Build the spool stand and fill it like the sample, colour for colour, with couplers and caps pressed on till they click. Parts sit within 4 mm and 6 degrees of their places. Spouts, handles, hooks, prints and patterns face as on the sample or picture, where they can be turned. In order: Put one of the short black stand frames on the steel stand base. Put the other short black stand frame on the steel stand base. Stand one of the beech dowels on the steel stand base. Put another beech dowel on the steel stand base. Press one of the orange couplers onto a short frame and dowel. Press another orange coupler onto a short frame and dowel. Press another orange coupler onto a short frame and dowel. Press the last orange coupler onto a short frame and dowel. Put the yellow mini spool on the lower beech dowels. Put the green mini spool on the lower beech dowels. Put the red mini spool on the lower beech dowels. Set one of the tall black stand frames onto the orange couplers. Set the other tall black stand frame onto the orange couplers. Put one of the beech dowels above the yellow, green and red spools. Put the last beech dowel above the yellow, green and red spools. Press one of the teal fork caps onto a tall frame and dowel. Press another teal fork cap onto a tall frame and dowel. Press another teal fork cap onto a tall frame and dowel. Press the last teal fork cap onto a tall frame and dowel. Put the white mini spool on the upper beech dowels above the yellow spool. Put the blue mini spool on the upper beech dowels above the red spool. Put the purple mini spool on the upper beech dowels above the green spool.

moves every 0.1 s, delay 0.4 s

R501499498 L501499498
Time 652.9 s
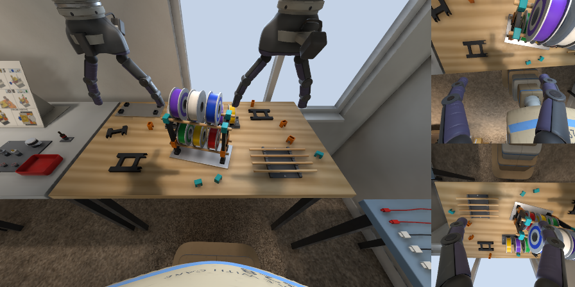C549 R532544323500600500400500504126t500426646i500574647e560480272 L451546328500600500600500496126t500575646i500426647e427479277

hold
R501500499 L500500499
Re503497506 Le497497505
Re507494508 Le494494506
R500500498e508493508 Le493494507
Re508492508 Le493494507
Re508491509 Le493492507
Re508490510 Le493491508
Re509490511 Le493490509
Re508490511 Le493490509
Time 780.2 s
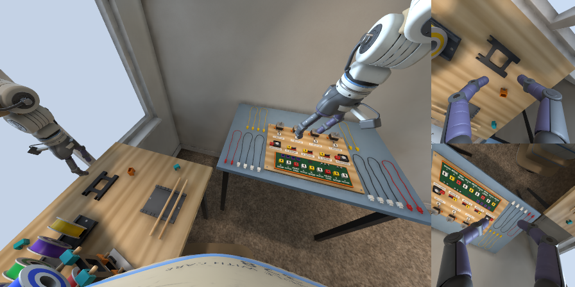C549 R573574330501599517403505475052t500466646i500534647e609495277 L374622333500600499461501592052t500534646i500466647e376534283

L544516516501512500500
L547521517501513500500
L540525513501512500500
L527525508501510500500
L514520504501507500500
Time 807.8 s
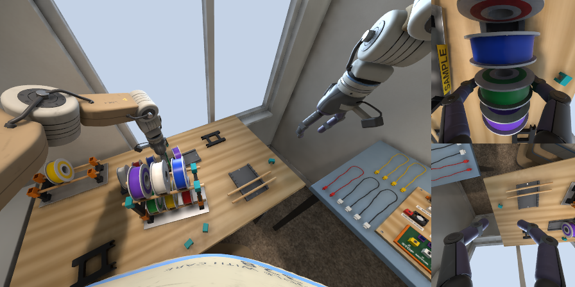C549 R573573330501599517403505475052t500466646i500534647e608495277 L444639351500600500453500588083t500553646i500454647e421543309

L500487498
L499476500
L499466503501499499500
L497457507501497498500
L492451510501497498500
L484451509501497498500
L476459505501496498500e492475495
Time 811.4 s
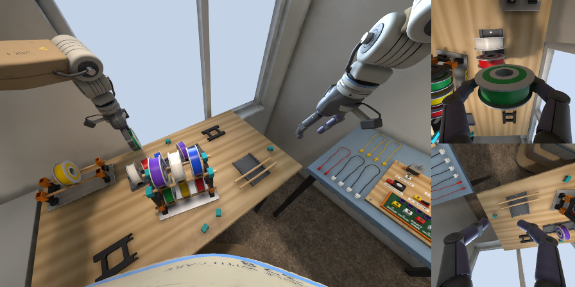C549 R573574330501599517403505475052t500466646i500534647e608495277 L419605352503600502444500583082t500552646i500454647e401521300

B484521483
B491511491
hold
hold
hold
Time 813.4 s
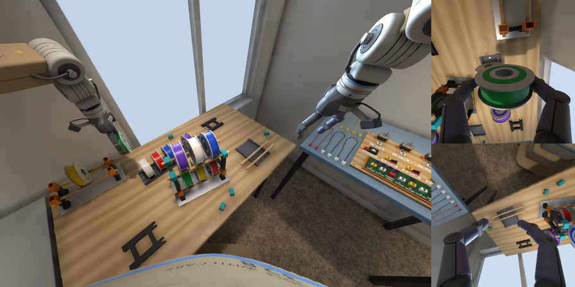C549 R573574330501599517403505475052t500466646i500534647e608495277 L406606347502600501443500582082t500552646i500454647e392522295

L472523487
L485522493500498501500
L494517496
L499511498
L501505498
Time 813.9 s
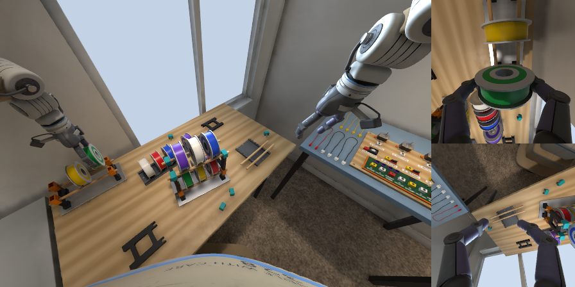C549 R573573330501599517403505475052t500466646i500534647e609495277 L380614337501600500438501579082t500552646i500454647e380526286

hold
hold
hold
hold
hold
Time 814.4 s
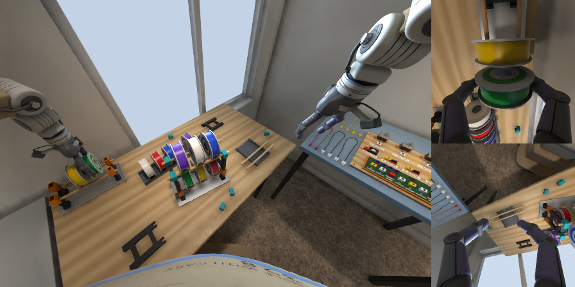C549 R573574330501599517403505475052t500466646i500534647e609495277 L376623335501600500437501577082t500552646i500454647e379531285

L502497500
hold
L502497499
hold
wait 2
L501501498500500501500
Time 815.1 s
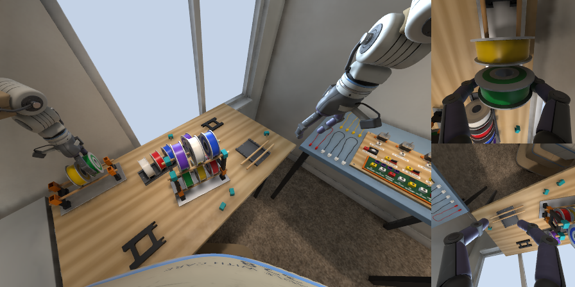C549 R573573330501599517403505475052t500466646i500534647e609495277 L376623336501600500437501577082t500552646i500454647e379531286

L501504497
L501505498
L501505498
L502503498
L501501498e501506502
L501499499
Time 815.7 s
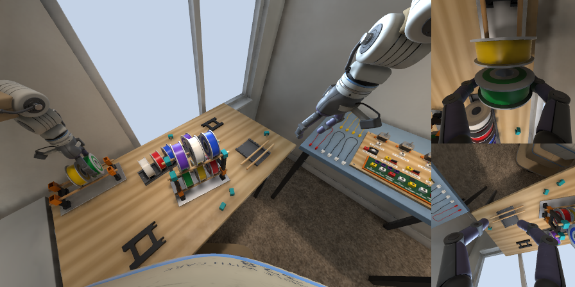C549 R573573330501599517403505475052t500466646i500534647e609495277 L376625335500600500437500577082t500552646i500454647e379532286

hold
hold
hold
Lt500490500i500514499
L502498498501501500500t500499500i500500501
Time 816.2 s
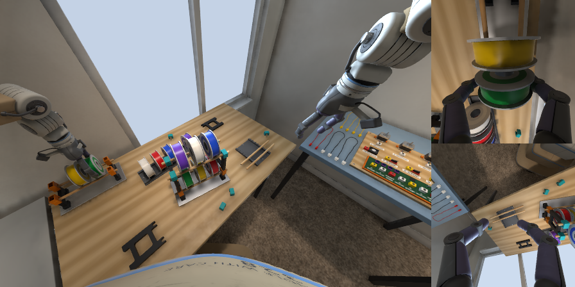C549 R573573330501599517403505475052t500466646i500534647e609495277 L376626335500600500437500577082t500552646i500454647e379534286

Lt500502500i500498500
L501497499t500504500i500496500
L501492499t500509500i500489500
L502484499t500515499i500483499
L506476502t500509500i500486500
L513471507500499500500t500503500
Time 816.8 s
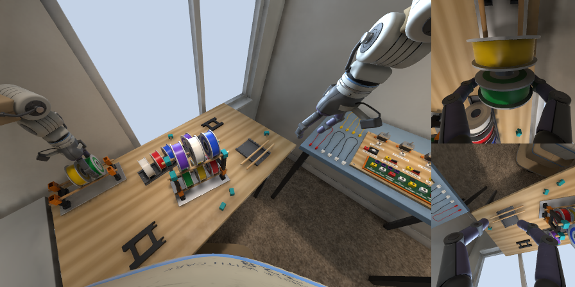C549 R573573330501599517403505475052t500466646i500534647e609495277 L376626336500600500437500578088t500555646i500451647e378534285

L528475513500499501500i500498500
L543483517500499501500t500499500
L554493517
L559501515500499500500e530498524
L562506513e535498525
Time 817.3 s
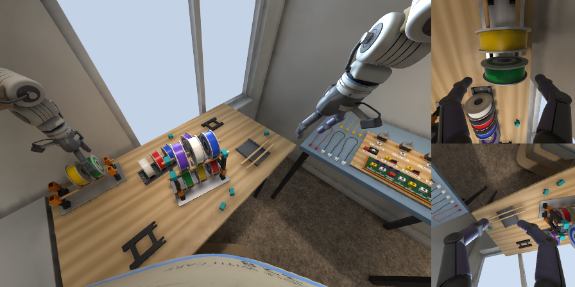C549 R573573330501599517403505475052t500466646i500534647e609495278 L383615339500600501437499577116t500567646i500434647e381528288

L562509511500499499500
L561513510500498499500
L555517509
L544520507
L530521504500499499500
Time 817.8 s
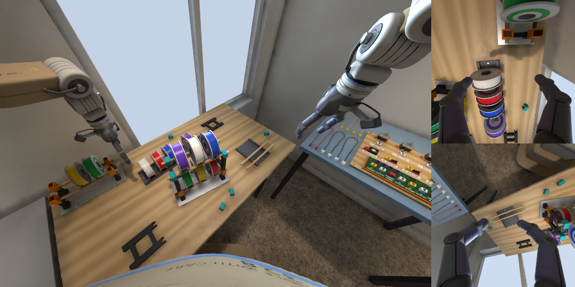C549 R573573330501599517403505475052t500466646i500534647e608495277 L411616347499600501436499577115t500566646i500435647e393527297

L515518501
L506514500
L501507499
hold
hold
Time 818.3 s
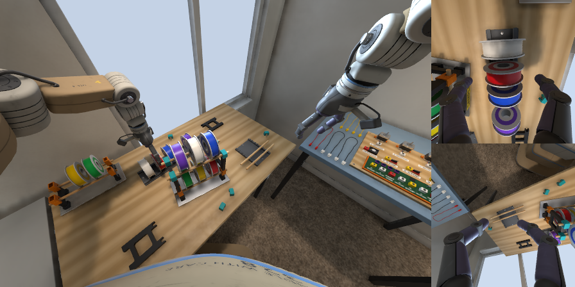C549 R573574330501599517403505475052t500466646i500534647e608495277 L434627351500600500434500575115t500566646i500435647e411534306

hold
hold
L499499498
L498499498
hold
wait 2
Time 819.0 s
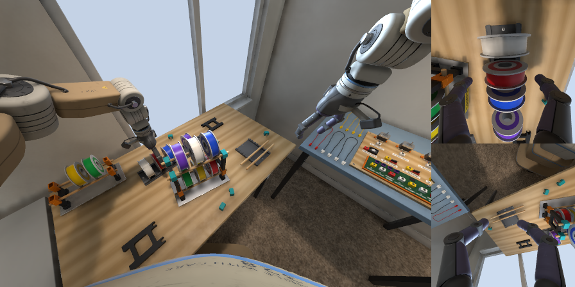C549 R573574330501599517403505475052t500466646i500534647e608495277 L435630352500600500434500575115t500566646i500435647e413537307

L499503499t500495500i500504500
L499509499500499500500
L499514499t500496500i500504500
L499516499t500497500i500504500
L499514499i500504500
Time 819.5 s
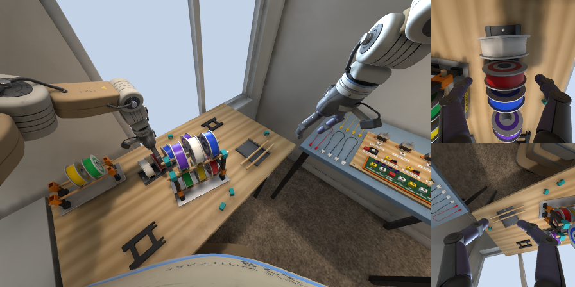C549 R573574330501599517403505475052t500466646i500534647e608495277 L435630352500600500434500575115t500566646i500435647e413537307

L499511499t500498500i500504500
L499507498t500497500i500504500
L500503498t500497500i500504500
Lt500497500i500504500
Lt500497500i500505500
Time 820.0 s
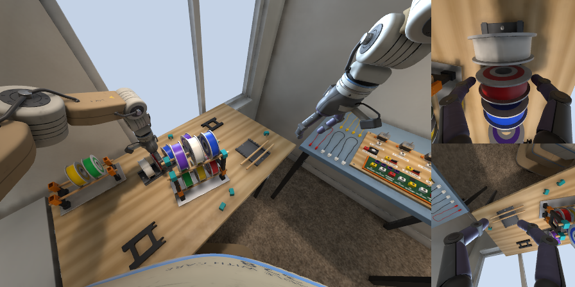C549 R573574330501599517403505475052t500466646i500534647e608495277 L434639352500600500433500574101t500559646i500442647e415543307

Lt500497500i500505500
Lt500497500i500505500
Lt500502500i500505500
Li500505500
Lt500494501i500509500
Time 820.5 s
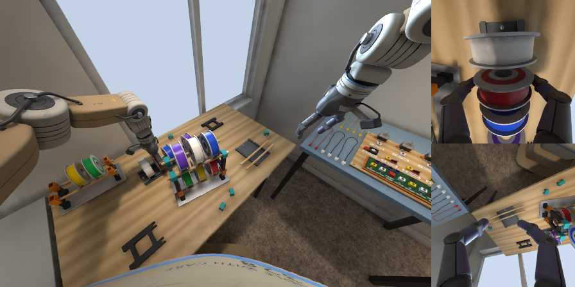C549 R573574330501599517403505475052t500466646i500534647e608495277 L434640352500600500433500574091t500555646i500448647e415544307

Lt500486500i500518499
Lt500480499i500526497
Lt500482499
Lt500480499i500529496
Lt500481499
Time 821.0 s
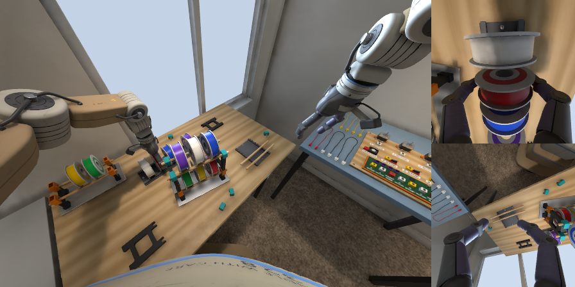C549 R573574330501599517403505475052t500466646i500534647e608495277 L434640352500600500433500574085t500554646i500453647e415544307

L500497498
L500492498
L500484499
L497471502501499500500
L493460505502499500500
L487451509503500500500
L480445511505500499500
L469448505505501499500e478469488
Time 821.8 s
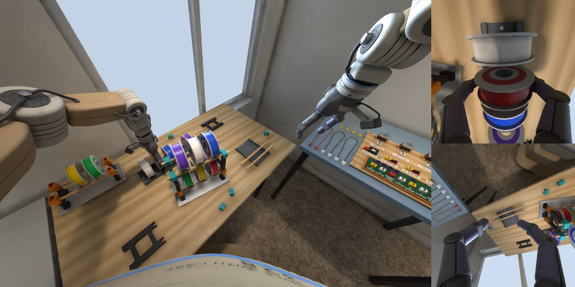C549 R573574330501599517403505475052t500466646i500534647e608495277 L434637352500600500433500574082t500552646i500453647e415542307

L458456496505501501500e471472483
L450465487505501502500e463480477
L445474480504501502500e459488472
L443481476504501502500e460492469
L445485474503501502500
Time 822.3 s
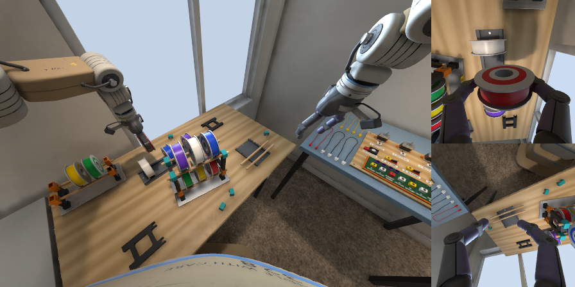C549 R573574330501599517403505475052t500466646i500534647e608495277 L425611357501600508433495574082t500552646i500453647e405526303

L445486473503501503500
L444487472503502503500
L447490471502502503500
L445493469501501503500
L447497468
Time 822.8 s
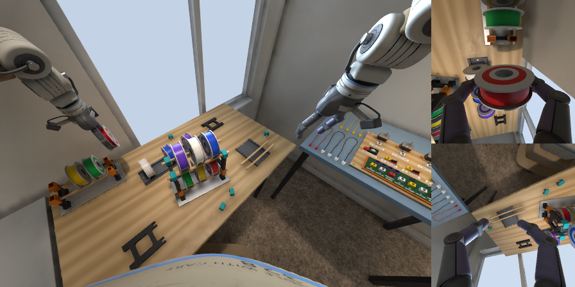C549 R573574330501599517403505475052t500466646i500534647e609495277 L395598348498599516435487574082t500552646i500453647e382519286

L449502467499501502500
L458512468496501501500
L468522469493500500500
L486533477491499499500
L502540485490499497500e505505515
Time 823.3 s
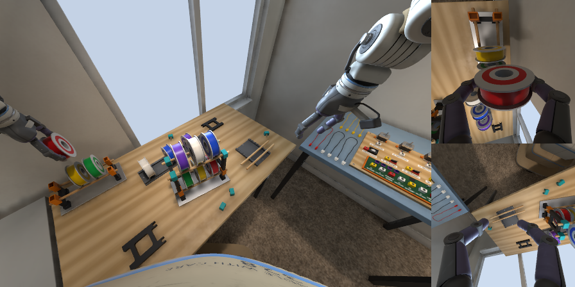C549 R573574330501599517403505475052t500466646i500534647e609495278 L364594332495598520437481576082t500552646i500453647e367524266

L509539492491499497500e508504521
L511533496494499498500
L508523498497500499500
L504514498
L502506499500500500500
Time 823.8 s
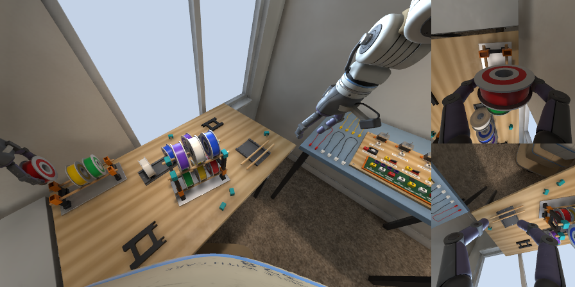C549 R574574330501599517403505475052t500466646i500534647e609495278 L351610319498600507437493578082t500552646i500453647e365529264

hold
hold
hold
hold
hold
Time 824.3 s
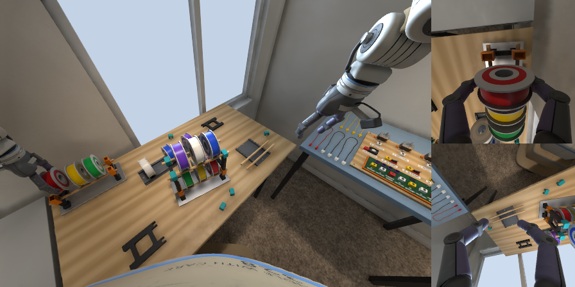C549 R573573330501599517403505475052t500466646i500534647e609495277 L354623317500600500437500577082t500552646i500453647e367532269

L502498499
L503497499
hold
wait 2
L501502499
L501506499501500499500
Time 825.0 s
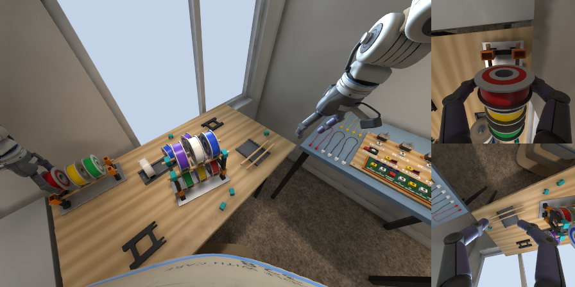C549 R573573330501599517403505475052t500466646i500534647e609495277 L354622318500600500437500578082t500552646i500453647e367532269

L502507499e500508502
L502505499e502508503
L501503498
L501500499
L501499499
